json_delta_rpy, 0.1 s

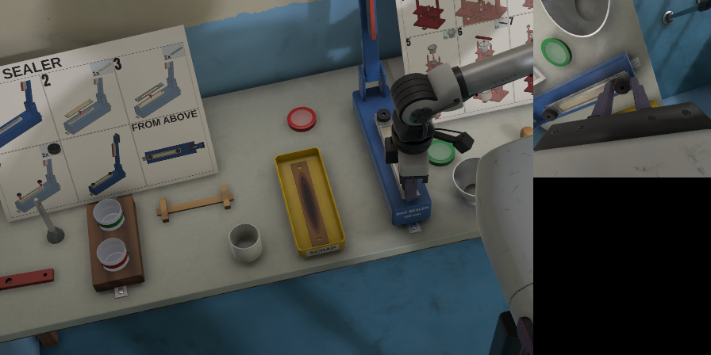R 575 161 95, 0 1 -100, -98 21 0, 32. Camera -313 453 1384, 60 -3 -80, -19 -98 -10

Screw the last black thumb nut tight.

{"arm": {"grip": 0.00}}
